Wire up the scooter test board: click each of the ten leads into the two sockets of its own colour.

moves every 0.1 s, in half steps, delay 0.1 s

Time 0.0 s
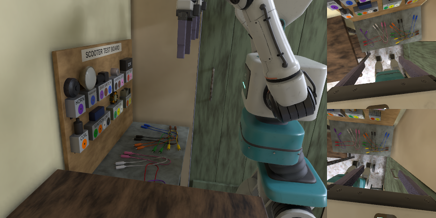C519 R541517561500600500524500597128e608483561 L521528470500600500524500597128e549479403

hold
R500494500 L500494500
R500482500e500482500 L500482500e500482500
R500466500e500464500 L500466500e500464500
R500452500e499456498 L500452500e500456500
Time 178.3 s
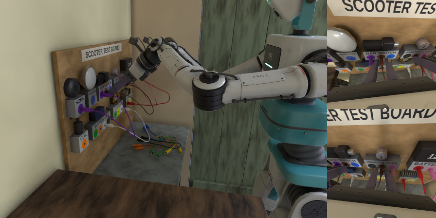C519 R460566521424565502517517597026e567568542 L454565483429566524517483597026e533542401

R578484487500500500500 L583482486
R589486484 L597484482
R597490482500502500503 L603490480501500498500
R599494483500504500500 L605498481503500495500e505512467
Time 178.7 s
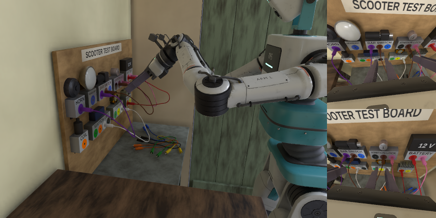C519 R479563517423564502517517597026e573574545 L475561479428565525517482597026e533544393

R600502485502506499500 L604502478503500495500e505508474
R599514489502508499500 L594508459503500497500e509512460
R595528497502508499500 L578516439503500497500
R575552513502510499500 L545522418503500495500
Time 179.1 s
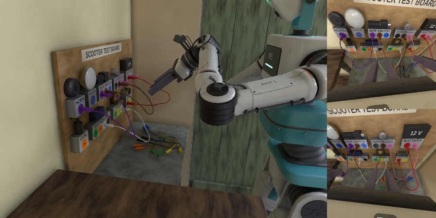C519 R501565515423563507522516596029e581582547 L495563470430566527517478596026e535547383

R553574530502510499500 L513526402505500494500
R533588540499510498500 L495530397505500494500
R521592544499512496500e587530533 L489528399503500495500
R518594547499512490500 L487524406501500498500
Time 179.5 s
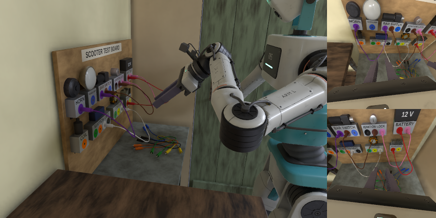C519 R509583523424564513530516594029e600591554 L496569448432567529517475595026e547550359

R516594547497510484500 L487522414501500498500
R515586544495510475500 L489520434
R514576540495510468500 L493512454500500500500
R512566534496508466500 L495506476
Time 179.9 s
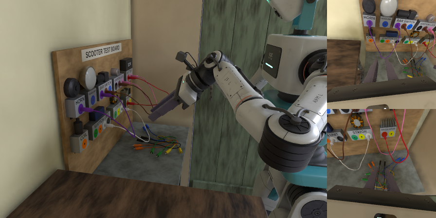C519 R513603533438577516539513591029e607593556 L493572433432567530517474595026e559549344

R511562530496506464500
R512564532494506464500
R513570536494508466500
R516580541498508471500
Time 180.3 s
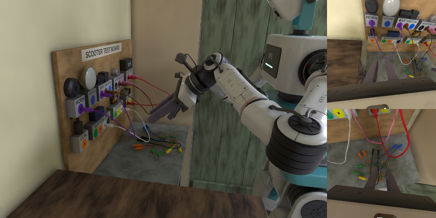C519 R515617540461591515547505588029e603591555 L493573433432567530517474595026e560548343

R517586543498508478500
R516584541498506486500
R513574538500504494500
R509554531
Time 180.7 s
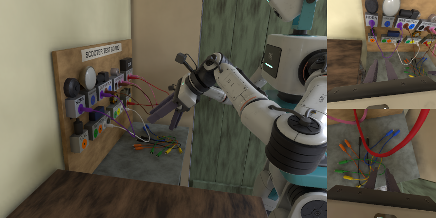C519 R519635549473595516551500586029e607592556 L493573433432567530517474595026e560548343

R506536519
R503520510
hold
hold
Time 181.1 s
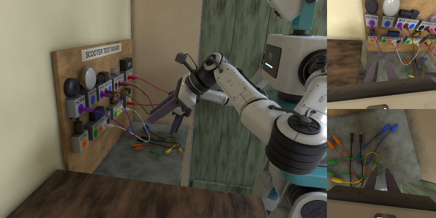C519 R519641552473595516551500586029e609593557 L493573433432567530517474595026e560548343

hold
hold
R500502500499500496500
R500504500495500491500
R500506500492500488500
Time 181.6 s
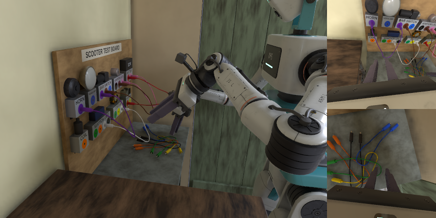C519 R519641552476596515551500586029e608592557 L493573433432567530517474595026e560548343

R499508498492500486500
R499510498491500484500
R502510499489500483500
R502512499492500486500
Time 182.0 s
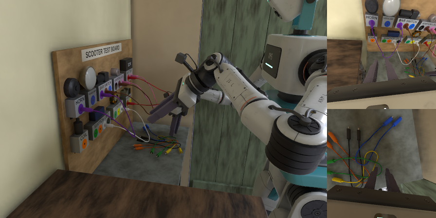C519 R520643552488599507551500586029e601590556 L493573433432567530517474595026e560548343

R500516500495500491500
R500518500
R500516500499500498500
R500512500
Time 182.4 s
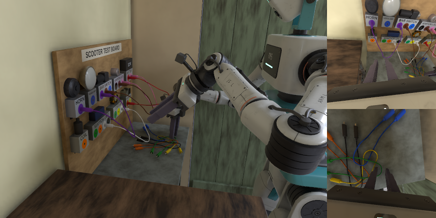C519 R520647552493600505551500586029e599590554 L493573433432567530517474595026e560548343

hold
hold
R501502502501500502472
hold
R498502501500500500500
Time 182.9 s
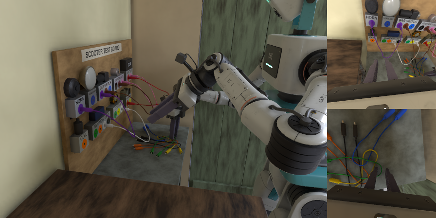C519 R520647552492600505551500586029e599590555 L493573433432567530517474595026e560548343

hold
R501502504
hold
hold
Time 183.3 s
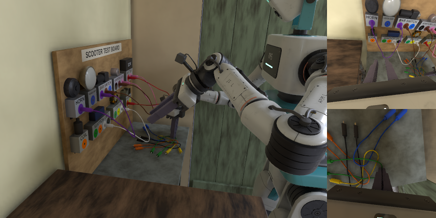C519 R519647551492600505551500586002e599590554 L493573432432567530517474595026e560548343

hold
R504484507
R508462512501502502500
R508440512499508511500e520494525
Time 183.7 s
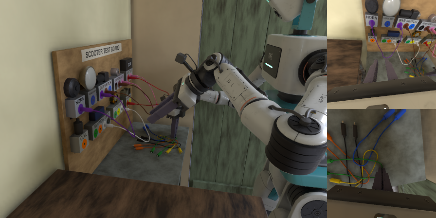C519 R520644553492600505551500586002e600590556 L493573433432567530517474595026e560548343

R507430510497514520500 Le501492496
R505430509497518526500
R504434505496520530500
R502438501496520530500
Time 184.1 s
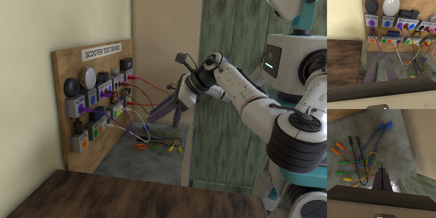C519 R521630555476597505559510580002e609591560 L493573433432567530517474595026e560547343

R500440500498522530500
R499442496498522530500
R500442492496522530500
R497442490496520530500
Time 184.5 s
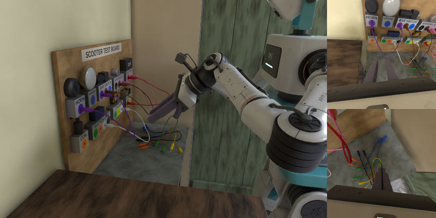C519 R522616554455589509567527569002e617594559 L493573433432567530517474595026e560547343

R497440488498520530500
R496438480498522530500
R495434476498520530500
R497426482498514521500
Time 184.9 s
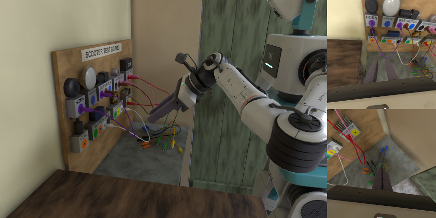C519 R521603551438577516569544557002e621597554 L493573433432567530517474595026e560547343

R498422492498508513500
R499430502499504504500
R501446510
R503470510
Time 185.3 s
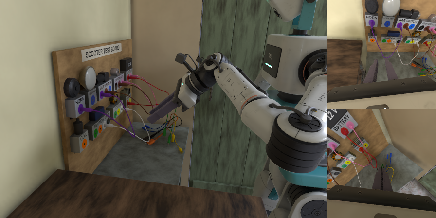C519 R521587550433571519568551552002e612595554 L493573433432567530517474595026e560547343

R501490504
hold
hold
hold
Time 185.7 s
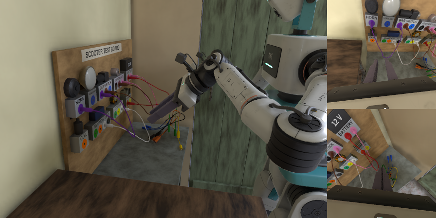C519 R521584551433572519569550553002e611595554 L493573433432567530517474595026e560547343

hold
hold
hold
hold
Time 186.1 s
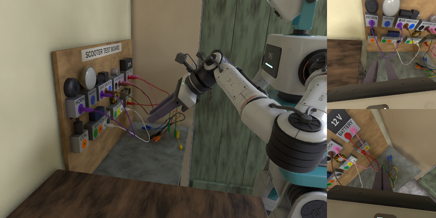C519 R521584551433572519569550553002e611595554 L493573433432567530517474595026e560547343

hold
hold
L502500501500500500504
L509506516500502500500
